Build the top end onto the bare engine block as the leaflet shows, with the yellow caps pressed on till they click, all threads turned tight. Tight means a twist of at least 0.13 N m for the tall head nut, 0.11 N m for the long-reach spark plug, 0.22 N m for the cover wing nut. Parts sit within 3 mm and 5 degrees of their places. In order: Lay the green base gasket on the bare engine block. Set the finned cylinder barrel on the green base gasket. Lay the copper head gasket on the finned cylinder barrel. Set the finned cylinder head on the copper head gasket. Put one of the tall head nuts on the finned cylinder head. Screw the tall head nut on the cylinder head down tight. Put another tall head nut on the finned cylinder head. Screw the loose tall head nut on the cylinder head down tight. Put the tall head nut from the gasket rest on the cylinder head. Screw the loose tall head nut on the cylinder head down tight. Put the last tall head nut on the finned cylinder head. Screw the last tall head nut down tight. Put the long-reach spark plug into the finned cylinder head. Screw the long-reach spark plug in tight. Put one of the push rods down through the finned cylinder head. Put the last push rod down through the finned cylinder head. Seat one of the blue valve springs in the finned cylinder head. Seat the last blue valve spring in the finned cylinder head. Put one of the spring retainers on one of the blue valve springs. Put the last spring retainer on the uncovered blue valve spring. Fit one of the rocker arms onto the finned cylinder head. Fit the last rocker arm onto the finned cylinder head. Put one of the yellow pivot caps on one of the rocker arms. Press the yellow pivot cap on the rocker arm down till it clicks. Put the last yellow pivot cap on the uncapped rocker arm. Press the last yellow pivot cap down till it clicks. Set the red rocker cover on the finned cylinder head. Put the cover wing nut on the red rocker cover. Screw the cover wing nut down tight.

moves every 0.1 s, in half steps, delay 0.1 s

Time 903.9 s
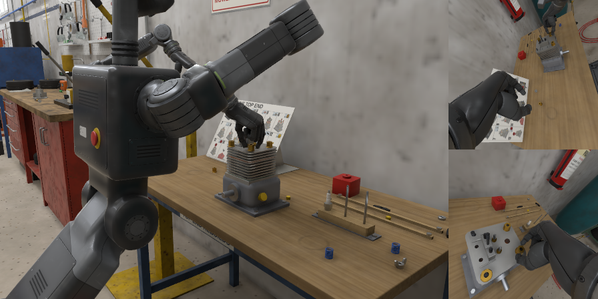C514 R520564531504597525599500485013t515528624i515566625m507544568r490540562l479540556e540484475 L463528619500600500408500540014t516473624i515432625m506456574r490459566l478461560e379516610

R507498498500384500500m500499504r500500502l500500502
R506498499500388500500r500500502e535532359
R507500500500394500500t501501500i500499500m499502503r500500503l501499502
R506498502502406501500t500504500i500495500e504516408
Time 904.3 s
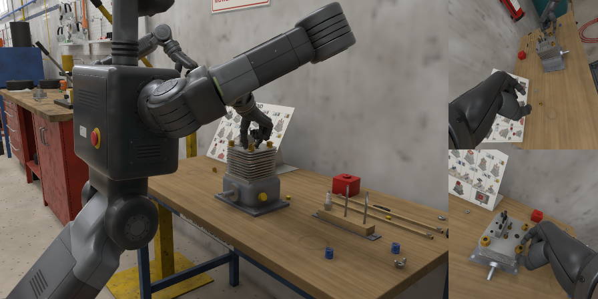C514 R520564530485597519580501561013t515527624i515568625m507542572r490540565l478540558e549488448 L463528619500600500408500540014t516473624i515432625m506456574r490459566l478461560e379516610

R506498502502420501500
R505496504502430501500t500504500i500495500e492490467
R505498504502444501500t500499500i500498499e492486487
R503498502503468500500t501503499i501494498m500500499r500500499
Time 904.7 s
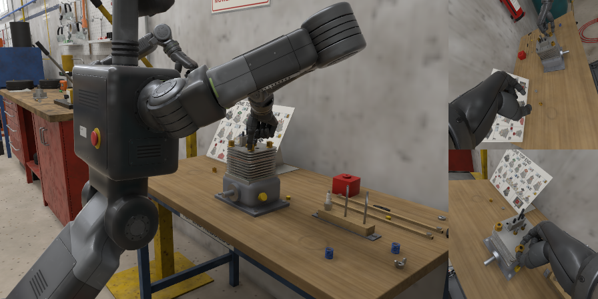C514 R520564531476597508535501594007t515531624i515563626m506544574r490540566l479539559e550490435 L463528619500600500408500540014t516473624i515432625m506456574r490459566l478461560e379516610

R501502498501500498500t501510497i502489496m500500497r500500497l500501498
R499502494500534500500t501516495i502484495l500500497
R498500493500554500500t501515495m500500497r500500497
R498500493500564500500i502485495m500500497r500500497l501500498e501494528
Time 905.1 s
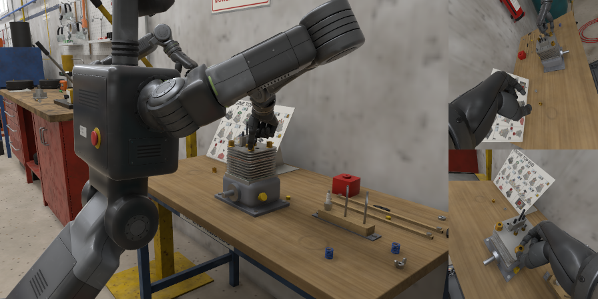C514 R520564531478597511546500589004t515534623i516560625m506544571r490540563l479539557e549488435 L463528619500600500408500540014t516473624i515432625m506456574r490459566l478461560e379516610

R498500493500576500500m500500497r500500497l501501498
R496500495500590500500t502513496m500500497r500500497l501501498e491474586
R496500495500600500500m500500497r500500497l500500498
R495500496500608500500e463466637
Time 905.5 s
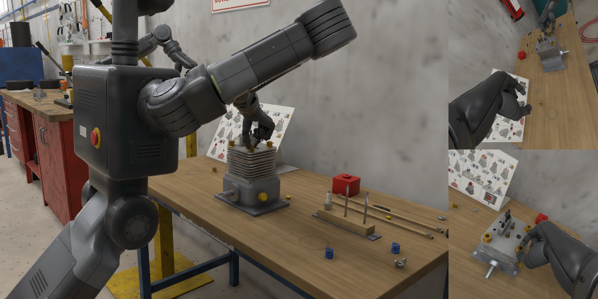C514 R520564531486597521583500555004t514533623i516560625m506544568r490540560l479540554e548486445 L463528619500600500408500540014t516473624i515432625m506456574r490459566l478461560e379516610

R494500498500612500500m500500497r500501498l500500498
R494500498500612500500e445480631
R494500498500612500500t503514496m500500497r499501498l500501498
R494500501500612500500
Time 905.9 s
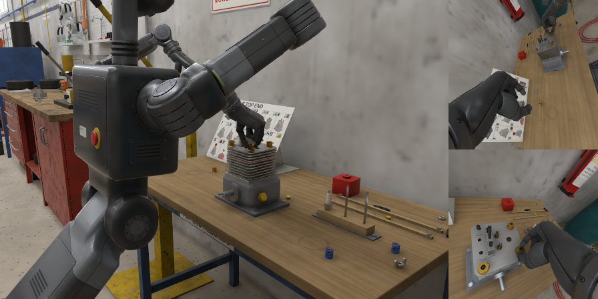C514 R519564531507597525596500472004t514533623i516559625m506544564r490541558l479540552e538480476 L463528619500600500408500540014t516473624i515432625m506456574r490459566l478461560e379516610

R495500504499614502500
R495500504499614502500t504515495m500501499r500502499l500501499e467524570
R496500505499614502500
R498500506500612500500
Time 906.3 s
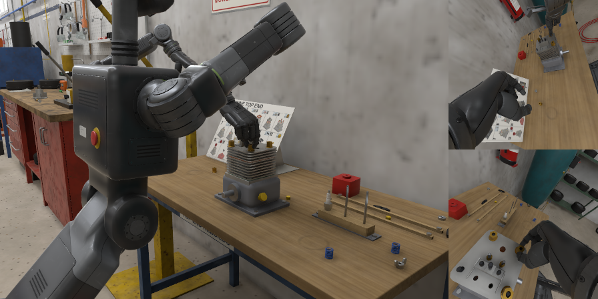C514 R519564531521597514557499418004t514533623i516560625m506545563r490542556l478541551e533484488 L463528619500600500408500540014t516473624i515432625m506456574r490459566l478461560e379516610

R501500506502614501500
R501500506502612501500e504526515
R502500504502586501500
R503500502502544501500
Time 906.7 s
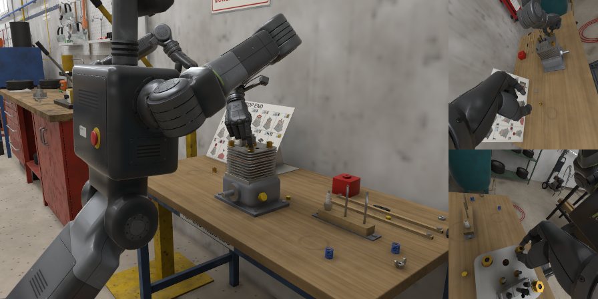C514 R519564531525597495483499402004t514534623i516560625m506545563r490542556l478541551e532489493 L463528619500600500408500540014t516473624i515432625m506456574r490459566l478461560e379516610

hold
Rt504513496
hold
Rt503509497i502489496
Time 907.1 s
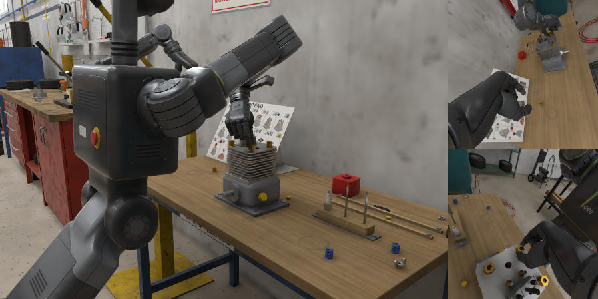C514 R519564532524597492472499404004t514534623i516560625m506545563r490542556l478541551e532490493 L463528619500600500408500540014t516473624i515432625m506456574r490459566l478461560e379516610

R501498498t500503499i500497499
R501496498501488498500t500499500i500501500
R501496496501450498500t500499500i500501500
R500498493502410501500t500498500i500501500
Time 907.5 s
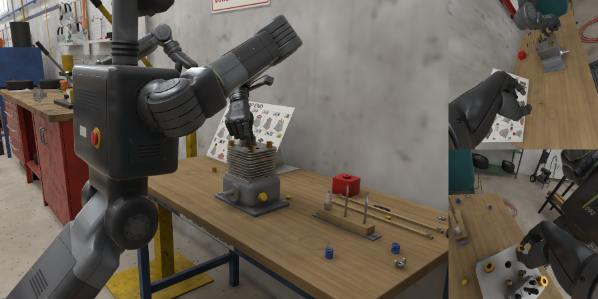C514 R519564532525597494478500402006t514533623i515562625m506545563r490542556l478541551e532490493 L463528619500600500408500540014t516473624i515432625m506456574r490459566l478461560e379516610

R500498490502388501500t500497500i500501500e492472487
R500498490500386500500t500497500i500501500e499468474
R502498491500386500500e508470463
R504498491500386500500
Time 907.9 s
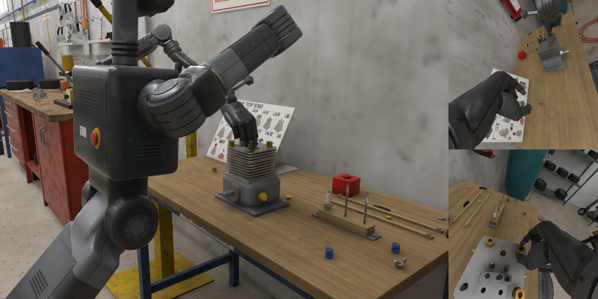C514 R519564531522597513552500415010t514530623i515564625m506545563r490542556l478541551e532485490 L463528619500600500408500540014t516473624i515432625m506456574r490459566l478461560e379516610

R506496492500386500500t501499501i500501500m500498503r500500503l500500503
R506498495500386500500t501498501i500502500m500497505r500499504l500499503
R507498498500384500500m500500506r500498507l501498506e544494401
R507498498500386500500m500500504r500499504l500499503
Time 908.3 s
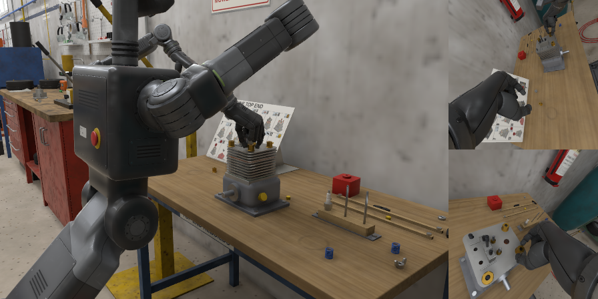C514 R519564531505597524598500479012t515528624i516566625m506543566r490542559l478541553e538481477 L463528619500600500408500540014t516473624i515432625m506456574r490459566l478461560e379516610

R505498496500384500500r500500504
R507498498501388498500m500500502r500500502l500500502e544534361
R507498500503390500500m500500502r500500502
R506498502502398501500t500502500m500500505r500499502l501499503e509520397
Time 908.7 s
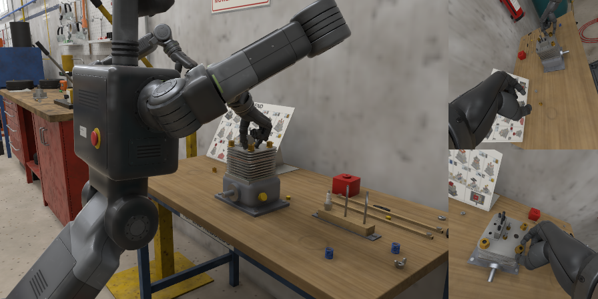C514 R520564531486597520583500556013t515527624i516567625m506543570r490541564l478540557e548485451 L463528619500600500408500540014t516473624i515432625m506456574r490459566l478461560e379516610

R506500502500416500500t500505500i500496500e491490438
R505496504500434500500
R503496502502446501500t500504500i500496500
R503498502502448501500t500501500i500499500
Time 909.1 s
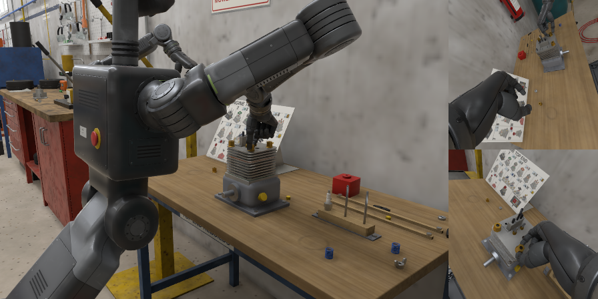C514 R520564531477597509540501591007t515532624i516564625m506543574r490540566l479539559e548486436 L463528619500600500408500540014t516473624i515432625m506456574r490459566l478461560e379517610

R504498501502458501500t501506498i501493498m500500499r500500499l500500499
R506500499501476498500t501513496i502487496m500500497r500500497l500500498e511520496
R502502497500502500500t501517494i502484494l501500497e509520494
R499502494500528500500i502486495m500500497r500500497e505514496
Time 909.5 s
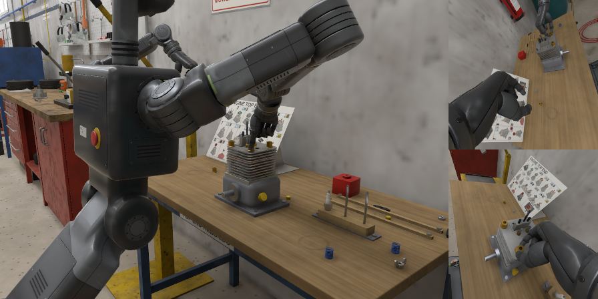C514 R520564531475597505518500598004t516533624i516561625m506543572r490540564l479539558e548487435 L463528619500600500408500540014t516473624i515432625m506456574r490459566l478461560e379516610

R499500494500548500500i502486495m500500497r500500497l501501497
R499500494500554500500t501515495m500500497r500500497
R499500494498562499500m500500497r500500497l500500498
R499500494500576500500m500500497r500500497l500500498
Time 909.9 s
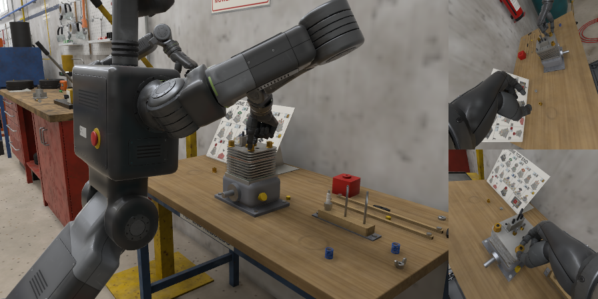C514 R520564531477597512548500588003t515534624i516561625m506543569r490540560l479540554e549489435 L463528619500600500408500540014t516473624i515432625m506456574r490459566l478461560e379517610

R496500495501590498500
R496500495501602498500t502515495m500500497r500501498l500501498e482468614
R495500496500608500500
R495500496500612500500e453468642
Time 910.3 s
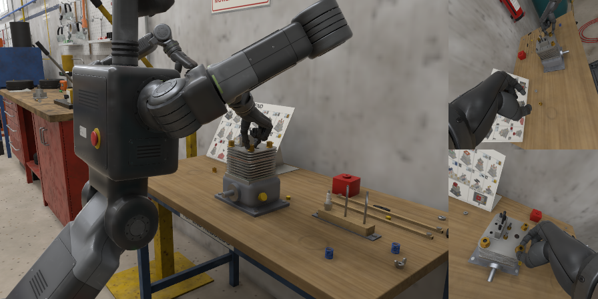C514 R520564531490597523591500541003t515534624i516561625m507543565r490540558l479540552e548486450 L463528619500600500408500540014t516473624i515432625m506456574r490459566l478461560e379516610

R497500498500612500500m500501498r499501499l500501499
R496500499498612499500
R496500499499614502500e452508601
R496500502499612502500t503516495m500501499r500502499l500501500
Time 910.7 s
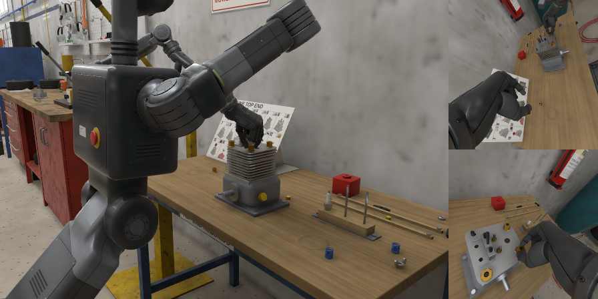C514 R519564531509597524594499465004t514534624i516560625m507544563r490541557l478541551e539482476 L463528619500600500408500540014t516473624i515432625m506456574r490459566l478461560e379516610

R496500502500612500500
R498500503500612500500
R499500504500612500500
R499500504502612501500e494526528
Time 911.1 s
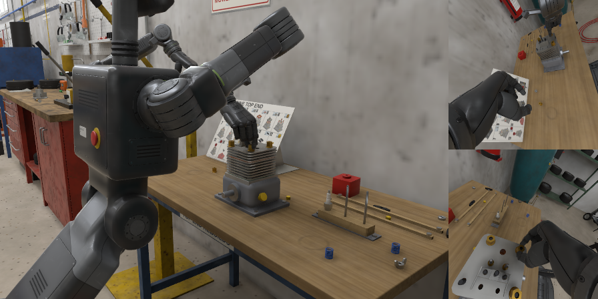C514 R519564531524597510541500409004t514534624i516561625m507545562r490543556l478542551e533486490 L463528619500600500408500540014t516473624i515432625m506456574r490459566l478461560e379516610

R500500503502604501500
R502500501502568501500
R501500498500526500500
hold
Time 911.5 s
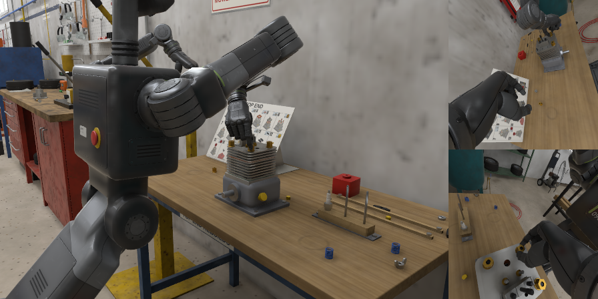C514 R519564532525597495483500402004t514535624i516561625m507545562r490543556l478542551e533491493 L464528619500600500408500540014t516473624i515432625m506456574r490459566l478461560e379516610

hold
R501500498
Rt502508498i501493498
R501498498t499500500i500499500
R501496496502474501500t500499500i500501500
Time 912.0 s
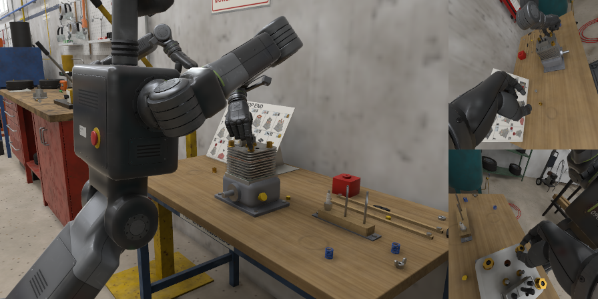C514 R519564532525597495483500402004t514534624i516562625m507545562r490543556l478542551e533491493 L463528619500600500408500540014t516473624i515432625m506456574r490459566l478461560e379516610

R500498493502428501500t500498500i500501500
R500498490500392500500t500498500i500501500e494470485
R500498490500376500500t500497500i500502500e499468474
R503496490500376500500e511470458
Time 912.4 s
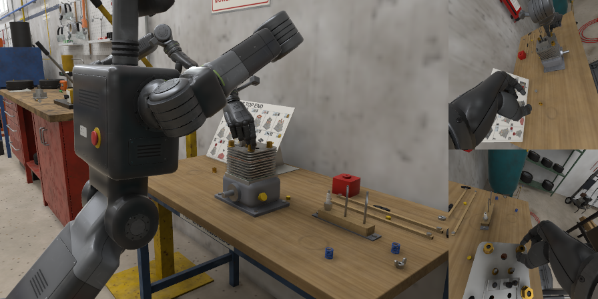C514 R519564531523597509536500407009t514531624i516564625m507545562r490543556l478542551e532488492 L464528619500600500408500540014t516473624i515432625m506456574r490459566l478461560e379516610

R504498491500376500500e524474441
R506498492500374500500t501498500m500499504r500499502l500499501e535480424
R506498495500376500500t501498500i500501500m500499506r500499504l501498505e545490404
R508498496500376500500t501504500i500496500m500499511r500497510l501497508e554506381
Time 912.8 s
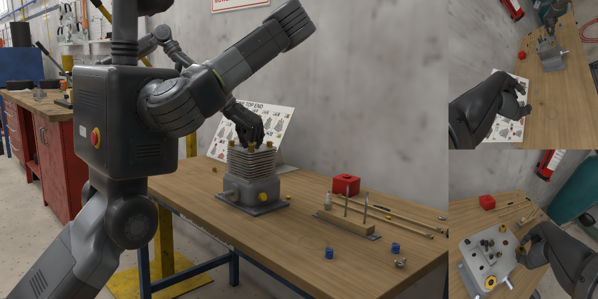C514 R519564531505597524598501478011t515529624i516566625m507544566r490542558l478541553e540482474 L463528619500600500408500540014t516473624i515432625m506456574r490459566l478461560e379516610

R507498498501376498500r500498508l501498507e553516362
R504498498501400498500
R502498497501446498500t500501499i500499499
R500500500500508500500t501507498i501493498m500500499r500500499l500500499
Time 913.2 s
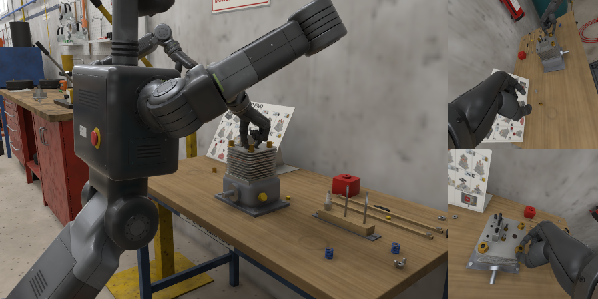C514 R520564530490597523591500542006t515532624i516562625m507544574r490540566l479539559e547484455 L464528619500600500408500540014t516473624i515432625m506456574r490459566l478461560e379516610

R497500500500566500500t501512496i502487496m500500497r500500497l501500497
R494500501500602500500t501515495i502486495e455480626
R492500501500616500500t503516495i502486495m500500497r500500497l501501497
R493500502501618498500m500500497r500500497l501500497
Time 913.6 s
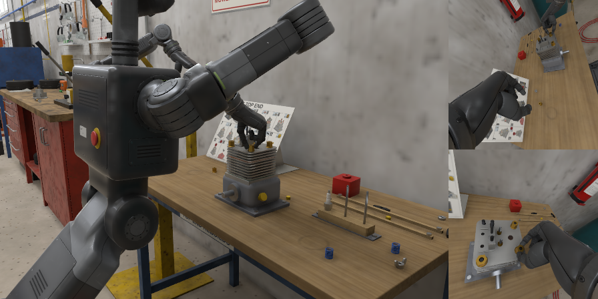C514 R519564531501597525600500497004t513534623i516560625m507544571r490540563l479539557e543483466 L463528619500600500408500540014t516473624i515432625m506456574r490459566l478461560e379516610

R496500502500618500500m500500497e455512596
R496500502500618500500t505514496m500500497r500500497l500500498
R496500505500616500500
R498500506500618500500m500500497r500501497l500501498
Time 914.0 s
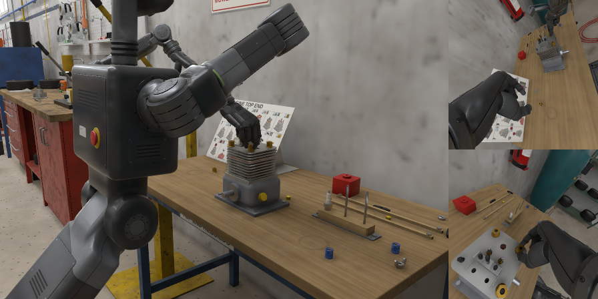C514 R519564531519597517567500425003t513534623i516561625m507544568r490540560l479539554e535484486 L463528619500600500408500540014t516473624i515432625m506456574r490459566l478461560e379516610

R501500506500618500500
R502500507500618500500t505514496m500500497l500501498
R504500505500616500500e504524511
R505500504500592500500m500501498r499501499l500501499
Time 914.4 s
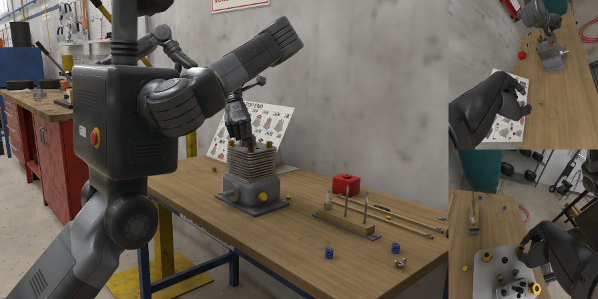C514 R519564532525597495481500402003t514534624i516561625m507544564r490541557l479541552e533492493 L463528619500600500408500540014t516473624i515432625m506456574r490459566l478461560e379516610

R504498501500550500500
hold
Rr500502499l500501500
hold
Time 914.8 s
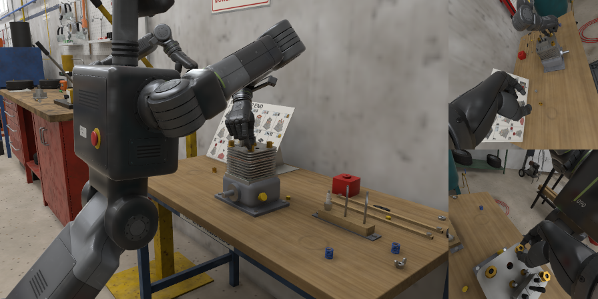C514 R519564532523597490461500408004t514535624i516561625m507545563r490542556l478541551e534493493 L463528619500600500408500540014t516473624i515432625m506456574r490459566l478461560e379517610

Rt504510497i502489497r500501499
Rt501503499i500496499r500499500
R502496497500494500500t500499500i500501500l500499500
R502496494500456500500t500499500i500501500
R500498493500412500500t500498500i500501500
R497498490500388500500t500498500i500502500
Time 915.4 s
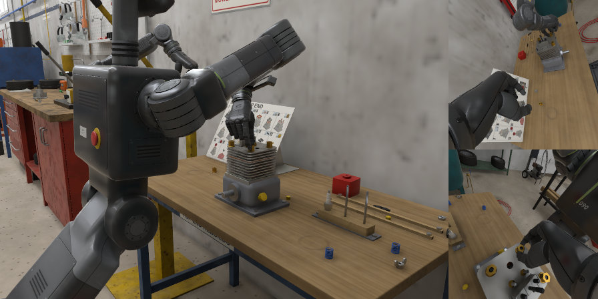C514 R519564532524597493471500404006t514533624i515563625m507545563r490542556l478541551e534492493 L464528619500600500408500540014t516473624i515432625m506456574r490459566l478461560e379517610

R497498490501384498500t500497500i500502500e494468485
R502498491501382498500e503464470
R504498491500384500500
R504498491499384502500t501498500m500499505r500499502l501499504
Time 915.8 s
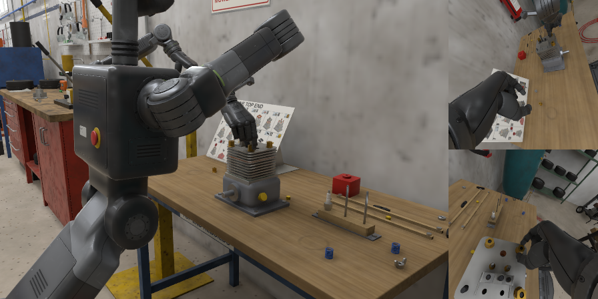C514 R519564531522597513550500413010t514530624i515565625m507545563r490542556l478541551e533486490 L463528619500600500408500540014t516473624i515432625m506456574r490459566l478461560e379516610

R505496494500384500500t501498500m500499506r500499506l501499503
R506498495500382500500i500501500m499500506r500499505l500500504e541488408
R508498496500382500500t501498501m499501504l500499504e545498389
R507498498500384500500m499501503r500500502l501499504e550516373
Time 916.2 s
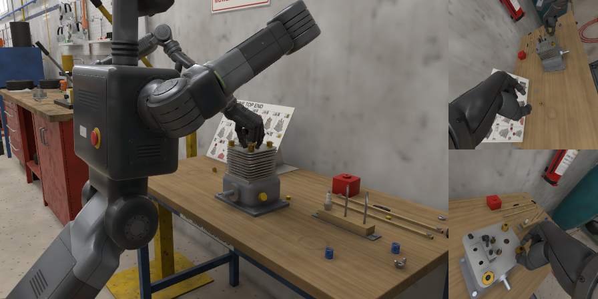C514 R519564531505597524598500478012t514528624i516566625m507544569r490540561l478540554e540483475 L463528619500600500408500540014t516473624i515432625m506456574r490459566l478461560e379516610

R506498499501386498500m500500502r500500502
R506498499501390498500m500500502r500500502e535534364
R507498500500398500500r500500502l500500502
R506498502502410501500m500500502r500500502l500500501e506522412
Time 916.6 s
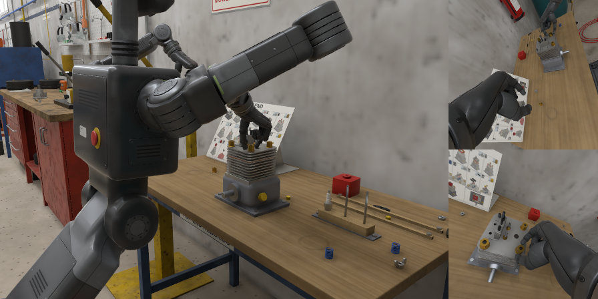C514 R520564531487597521584500555014t515526625i516567625m506545572r490540563l479539558e549488448 L463528619500600500408500540014t516473624i515432625m506456574r490459566l478461560e379516610

R506498502502424501500r500500502e495504446
R506498502502436501500m500499501
R505498504500442500500m500499501
R503498502502458501500
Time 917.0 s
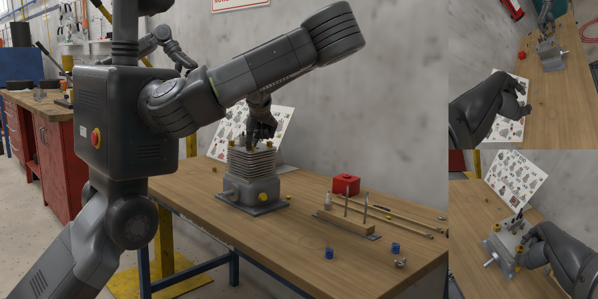C514 R520564531477597510541500591014t515526625i516567625m506544573r490540566l479539559e549489435 L463528619500600500408500540014t516473624i515432625m506456574r490459566l478461560e379516610

R503500500t500503500
Rt500506500i500496500
Rt500506500
Rt500506500i500495500
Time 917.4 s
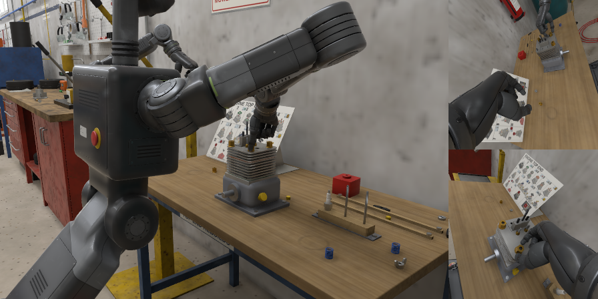C514 R520564531475597506524500597011t515529625i516566625m506543574r490540566l479539559e550490434 L463528619500600500408500540014t516473624i515432625m506456574r490459566l478461560e379516610

Rt500506500i500495500
R501498498500498500500t500501499i500495500
Rt500505498i500496499
R501500498t502522491i503480492m500500498r500500498l500500498
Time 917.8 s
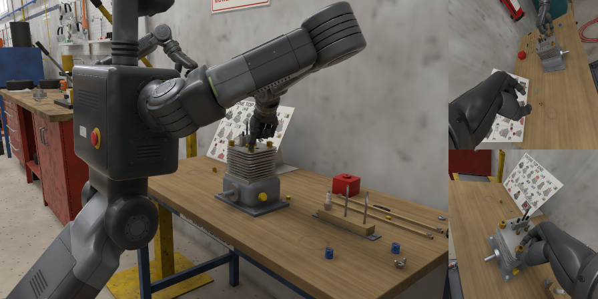C514 R520564531475597506524500597005t515533625i515562626m506543574r490540566l479539559e550490434 L463528619500600500408500540014t516473624i515432625m506456574r490459566l478461560e379516610

Rt505538482i507466482m500500497r500500497
Rt506544475i509461475m500500497l501500497
Rm500500497r500500497
Rt506543475i509461475m500500497r500500497l501501497
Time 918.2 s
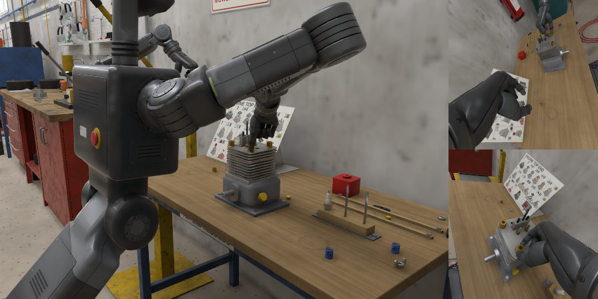C514 R520564531475597506523500597002t515535624i516560625m506544571r490540563l479539557e550490434 L463528619500600500408500540014t516473624i515432625m506456574r490459566l478461560e379516610

Rm500500497
Rm500500497r500500497l500500498
Rm500500497l500500498
Rm500500497r500501497l500500498
hold
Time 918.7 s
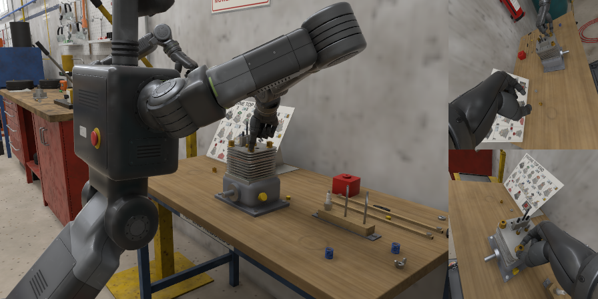C514 R520564531475597506523500597002t515535624i516560625m506544567r490540559l479540554e550490434 L463528619500600500408500540014t516473624i515432625m506456574r490459566l478461560e379516610

Rm500500497l500501498
Rr499501499
hold
R500498500500504500500
